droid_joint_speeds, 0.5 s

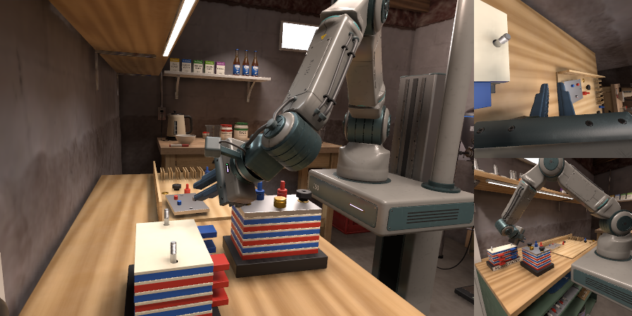R joints -44 45 -6 96 -62 66 66, 585 192 1014, 48 -70 -52, 1 -59 81, 13. Torso joints 590. Base. Camera 680 757 1180, -28 -95 -17, -96 27 4

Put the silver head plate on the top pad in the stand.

[0.51, -0.16, 0.06, 0.07, 0.50, -0.25, 0.17, 0.88, 0.001, 0.000, 0.000, 0.000]
